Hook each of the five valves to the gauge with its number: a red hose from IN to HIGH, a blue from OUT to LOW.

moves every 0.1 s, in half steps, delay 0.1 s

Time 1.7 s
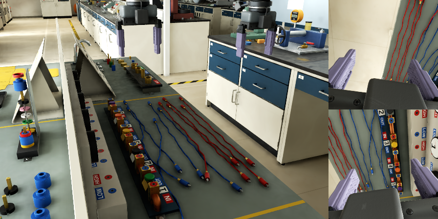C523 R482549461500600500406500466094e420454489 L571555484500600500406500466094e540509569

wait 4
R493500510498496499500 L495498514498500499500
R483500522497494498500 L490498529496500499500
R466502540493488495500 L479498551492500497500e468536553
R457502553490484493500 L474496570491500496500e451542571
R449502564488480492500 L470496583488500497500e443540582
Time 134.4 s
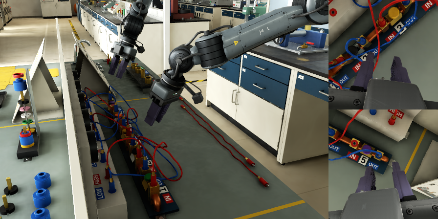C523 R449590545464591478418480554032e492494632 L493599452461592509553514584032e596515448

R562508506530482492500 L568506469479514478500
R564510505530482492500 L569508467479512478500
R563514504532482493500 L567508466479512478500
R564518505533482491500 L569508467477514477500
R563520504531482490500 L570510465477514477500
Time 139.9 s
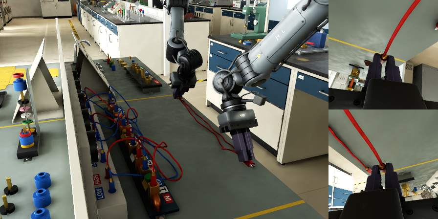C523 R511611543480583552403492476011e512522589 L553610419518582446588511546011e587500405

R455468457467512502500 L422466515520480528500
R457468456467512502500 L423466513520480528500
R457468456466514503500 L421466513518482530500e548510554
R456468455466514503500 L423464510518482530500e542516565
R455468457469514503500 L422466512520480528500
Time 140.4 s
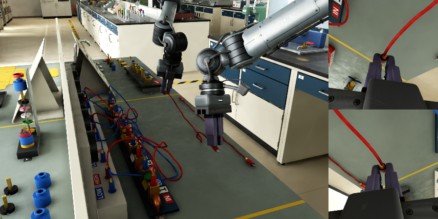C523 R499602531483595526402484493011e506519597 L532601422503593464573522564011e600500415

R456468455469514503500 L421466509518480527500
R456468455466514503500 L423466510518480527500
R455468457466514503500 L423466513518480530500
R456470458466514503500 L423466513518480530500
R458470455466514503500 L424468511520482528500
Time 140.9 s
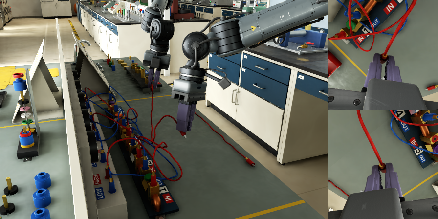C523 R486593519481598499402482511011e496514604 L510591426483597481553526581011e605508437

R457476456467514502500e448472515 L421472513520482528500
R459482457467514502500e454474514 L419480515520480528500
R461488458466512503500 L418488514520480528500
R463494462466512503500 L418494514520480528500
R463500462466514503500 L415498514520480528500
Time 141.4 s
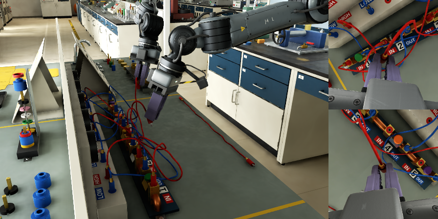C523 R475587507477593471405486529011e484508608 L489585429460591493531520593011e595516457

R461502461466514503500 L415500514520482528500
R461502461468514505500 L417500516518482527500
R464504463468514505500 L419502515518480527500
R470512470472512502500 L426512512516482526500
R474522475476510503500 L441526508512486521500
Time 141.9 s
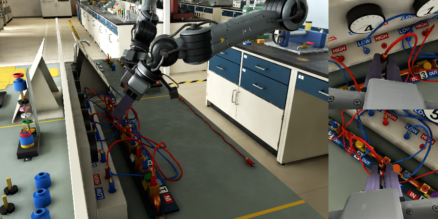C523 R464587496469579447411494545011e484508608 L465585434438579499509508599011e581521464

R482538480483506503500 L460542502510490514500
R493554488490504500500 L477558499506494509500
R499558494e508516471 L489564495
R500554500 L496560495
R497538501 L501542496
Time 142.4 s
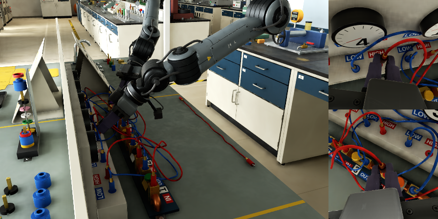C523 R460599491465571439413500550011e487512602 L455598434429570500500500600011e571523464

R502524501 L502526497
R502512501 L501514498
hold
hold
hold
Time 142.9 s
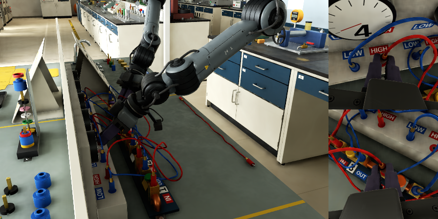C523 R460605492465571439414500550011e488514598 L455605433429571500500500600011e568523462

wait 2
R500506500 L501506503
R500512500 L501512503
R500514500 L502514501
R500512500 L502514501
R500512500 L502512501
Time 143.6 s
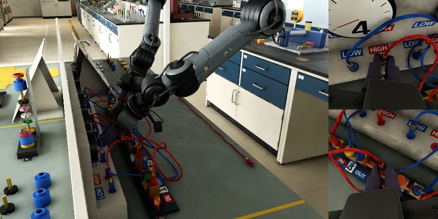C523 R460607492465571439414500550011e489515597 L455607434429571500500500600011e567524461

R501512503 L500510500
R501512503503500499500 L504514501499500497500
R503518507 L508518503501500496500
R506520509506500499500 L509520504502500494500
R507522512507500497500 L514522505501500491500
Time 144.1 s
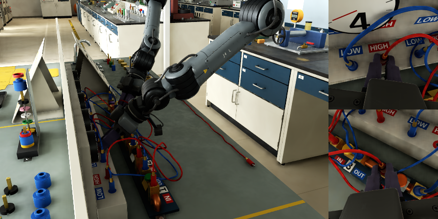C523 R460609492465571439413500550011e489515596 L455609434429571500500501600011e566523461

R508526513508500496500 L515526506
R509528516 L517528507501500491500
R509530516509500497500 L518528505
R509530516 L518526505
R509528516 L518528505
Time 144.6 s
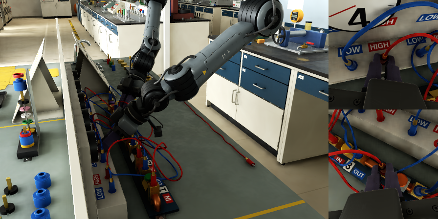C523 R460610492465571439413500550011e490515596 L455610434430571500500500600011e566524461

R509528516 L518530505
R509532518 L522534507501500488500
R511536520511500495500 L523538509
R512538521 L523538509502500487500
R511536520
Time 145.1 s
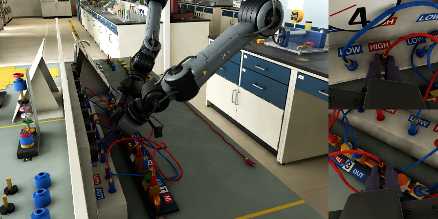C523 R460610492465571439413500550012e490515596 L455610434429570500500500600012e566523460

R507524515509500497500 L515526506501500491500
R504512508506500499500 L509514504501500496500
R501502503503500499500 L503504502499500497500
R498496499500502500500 L500496500500500500500e494498505
R497494498 L498494499
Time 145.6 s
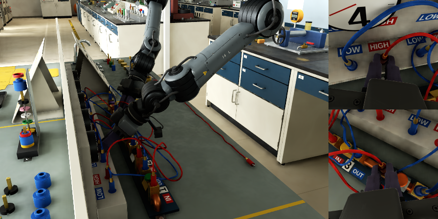C523 R460611492465571439413500550011e490516596 L455610434429571500501500600011e566524460

hold
hold
hold
R497494498499500502521 L498494499499500502521
hold
hold
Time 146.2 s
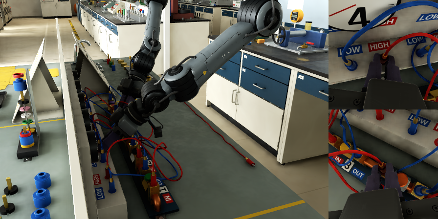C523 R460611492465571440414500550011e490516595 L455610434430571500500501600011e565524461

L500496500
hold
hold
R501500503
R506494509 L507492500
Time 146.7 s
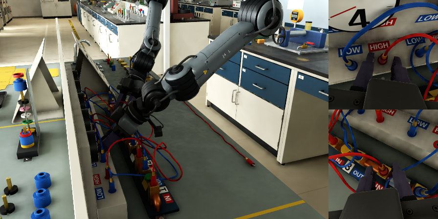C523 R460610491464571439414500551032e490515595 L455610434429571500500501600032e565523461

R511484515 L517482500
R516474523503498499500e490484532 L535472502498502496500
R518468527507496500500 L548460501496504492500
R519468525514494497500 L555452504492508487500
R522472520521492497500 L563452504488512482500
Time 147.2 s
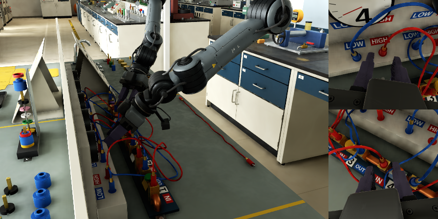C523 R463604496465572440413498549032e489512602 L462603434431572500502502600032e574522464

R517480514526488498500 L563456504485516480500
R517488514529486496500 L563460504483518476500
R519492522531488497500 L563470504482518473500
R525496534531488497500 L565482504482518473500
R533500547531486497500 L567492505481518475500
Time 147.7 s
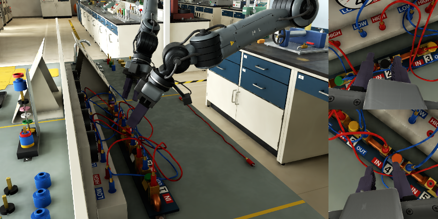C523 R469599502473587459408489537032e484509606 L481591435449586496520516597032e593517461

R536502556531486497500 L569500506481518475500
R540504562531488497500 L570506504482518473500
R542506563531488497500 L571508503482518473500
R542506563531486497500e510502507 L567510502481518475500
R540508562531486497500e515506503 L568514503482518473500
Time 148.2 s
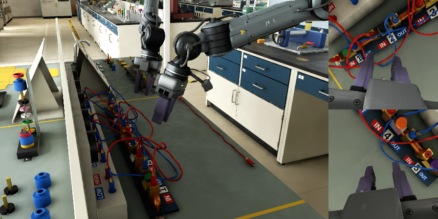C523 R479599517479596481404483523032e485508609 L498591436468594488540524589032e602513452

R540510562531488497500e526512501 L567516505482518473500
R542512563532488495500e534516499 L568518503482518473500
R540510562532488495500e539516500 L570520504482518473500
R540510562531488497500e544516499 L567520505482518473500
R542512563533488498500 L568520503482518473500
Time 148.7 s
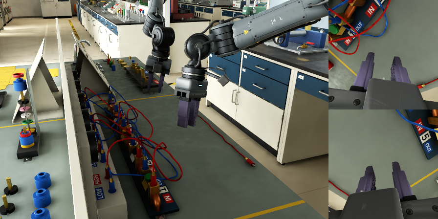C523 R490602534483598507402482505032e492510610 L517596438489596475561526575032e602507429

R540512562533488498500 L570520504482518473500
R540512562531486497500 L570520507482518473500
R539512563531486497500 L570520507482518473500
R542510563531488497500 L570520507482518473500
R541510560531488497500 L570520507482520473500
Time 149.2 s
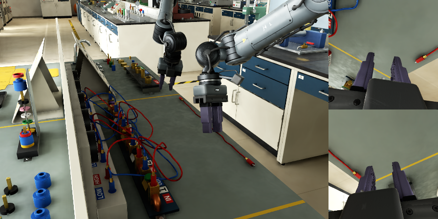C523 R501605551482592534402486488032e503514609 L536601438507591459578521559032e584505410

R540510562531488497500 L569522509482520473500
R539510563531486497500 L568522510482518473500
R541512560531488497500 L566520509484516474500
R539516556528488498500 L563522507484516474500
R532526546523490499500 L554532506486514478500
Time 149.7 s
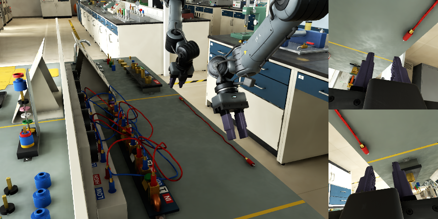C523 R512608568479580557404494473032e512516608 L555607439519579441591509541032e570509410

R522536535518494498500 L539540507491510484500
R512542521511496498500 L522544503495506489500
R507542507506498499500 L510544500
R501534503 L503536502
R498522499 L502522501
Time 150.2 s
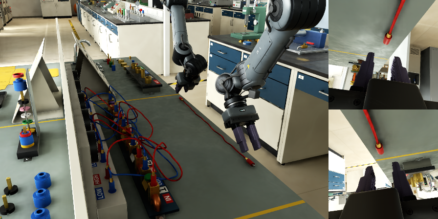C523 R518618576476570567406500466032e511520598 L564618440523570433594500533032e573515423

R498510499 L500510500
hold
hold
R502500501
R502502501500500500489 L500502500500500500489
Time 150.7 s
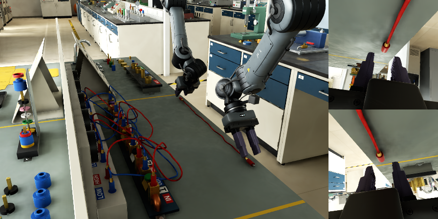C523 R518620576477570567406500467032e510520597 L565620440523571433594500533032e574516424

R503508499 L501508503
R504514498 L501514503
R503516499500502500500 L502516501
R500516500 L502516501
R500514500 L500514500
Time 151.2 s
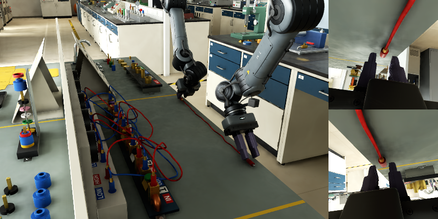C523 R518623576477570567405500467021e510520595 L565623440523571433594500533021e574517427

R500512500 L498512499
R500508500
L499504502
hold
L502500501
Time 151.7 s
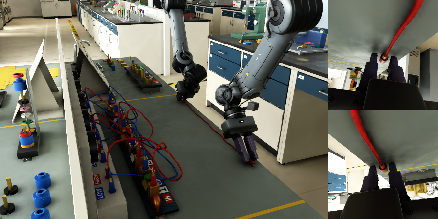C523 R518626576477570567405500467021e510521593 L565626440523571433594500533021e575517429

R500500500500500500479 L500498500500502500479
L500500500
hold
hold
hold
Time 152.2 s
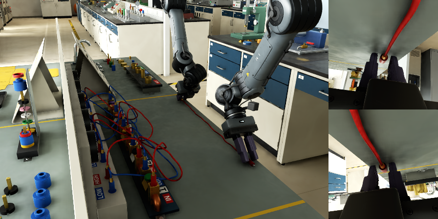C523 R518626576477570567405500467012e510521593 L565626440523571433595500532012e575518429

hold
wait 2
R501494498 L500492500
R501484498 L498482499
R497472498497500501500 L492472502501498503500
R491462496494502501500 L484462506502496504500
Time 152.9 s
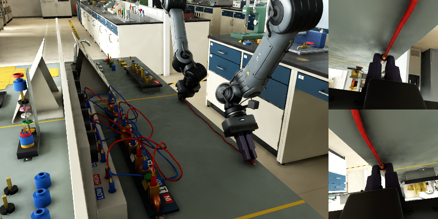C523 R518624576477571567405500467011e510521594 L565624440523571433595500532011e574517427

R481456489489506502500 L467456516506492509500
R470456480482508502500 L448456523511488515500
R458460473476510503500 L428462531515486520500e480492479
R453466470472512502500 L416466534516484523500
R452468467469512503500 L411468541516482526500
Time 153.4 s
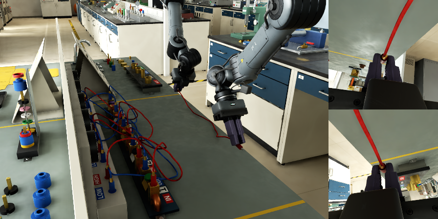C523 R512613572480579558404495473011e509516607 L553613445520578441591508541011e570514419

R451468466469512503500 L408468539518482527500
R451468466469512503500 L411468538518482527500
R451468466469514503500 L412468539518482527500
R451468466469514503500 L408468542518482527500
R451468466471512504500e465472527 L410468540518482527500
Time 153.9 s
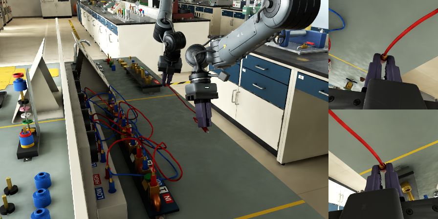C523 R498604562483592534402486488011e502509618 L529604456508591458579520558011e568514418

R451468466469512503500e460468526 L410468540518482527500
R449468465469514503500e464466528 L411468538518482527500
R451468466469514503500 L408468542520482528500
R452468464469512503500 L411468541519482525500
R451468466469512503500 L410468540519482525500
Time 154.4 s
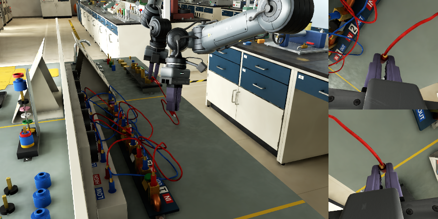C523 R483594552483598506402482507011e491498627 L501594468488596476559526576011e569519429

R451470466469512503500 L410468540518482527500
R451470466469512503500 L411470541518482527500
R452472464469514503500 L408474542520482528500e504514575
R452480467469514503500 L407480540520482528500e501512580
R454488468468512505500 L408486542518480527500e491508576
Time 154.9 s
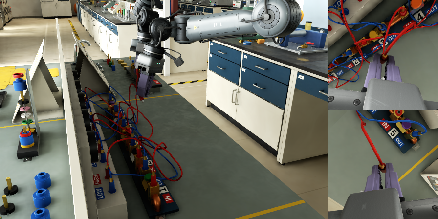C523 R471587543480596482404484523011e488492632 L478586479469595489540524588011e569522443

R455494467468512505500 L406492542518482527500
R455498469469514503500 L406498545518482527500
R458500469469514503500 L405500544520482528500
R457500471469512503500 L403500545520482528500
R457502468469512503500 L406502545518482527500
